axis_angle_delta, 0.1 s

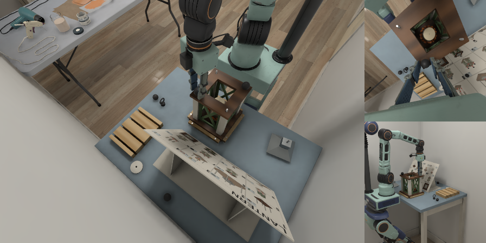R 382 -13 218, 0 0 -100, 33 94 0, 33. Base. Camera 692 203 698, -33 -33 -88, -63 78 -6

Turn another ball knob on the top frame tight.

position: 0.0 0.0 0.0; rotation: 0.00 0.00 1.00 28.5
base: 0.0 0.0 0.0
